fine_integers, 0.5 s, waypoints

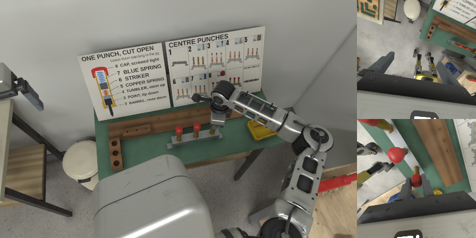R 478 -278 147, 0 0 -100, 90 -43 0, 26. L 472 254 540, 0 0 -100, 0 -100 0, 110. Base. Camera 102 -10 1024, 44 -14 -89, -31 -95 0
47833,-27751,14681,-26590,-16702,-11,2567,47227,25417,53997,-31415,-13,-12,11000,0,0,0

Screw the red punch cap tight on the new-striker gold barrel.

47840,-27746,14931,-26589,-16702,-11,3969,47205,25420,54006,-31415,-20,-9,11000,4,-1,3
